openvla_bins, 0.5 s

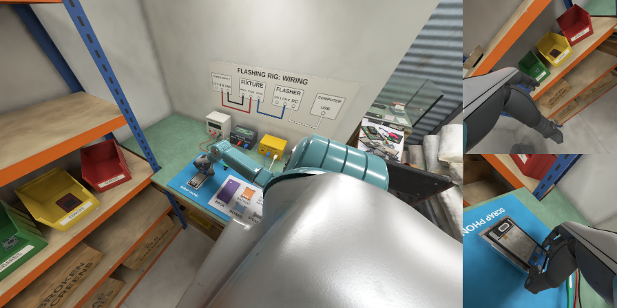R -139 96 800, 0 73 69, -86 -36 37, 31, tips 16 15 107, 16 78 108, 6 43 74. L -429 285 272, 0 73 69, 86 35 -37, 96, tips 15 12 123, 21 -106 124, 4 -106 125. Base. Head -59 43. Camera 644, 0 -73 -69

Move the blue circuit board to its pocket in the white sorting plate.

128 129 128 128 128 128 63 128 130 128 128 126 128 128 128 127 128 128 128 128 128 128 255 128 128 128 128 128 128 128 128 128 128 128 128 128 128
